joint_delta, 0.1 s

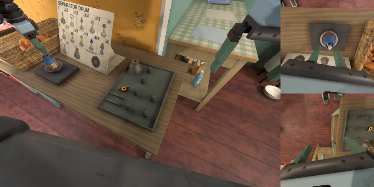R joints 152 40 -90 109 -61 100 -109, 431 -169 280, 0 0 -100, 0 100 0, 110. L joints 132 60 -93 55 91 -98 -31, 561 585 152, 0 0 -100, 43 90 0, 44. Torso joints 349. Base. Camera 205 16 440, 57 13 -81, 22 -98 0

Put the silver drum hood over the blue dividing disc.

L518491504562507479651503 B500500500
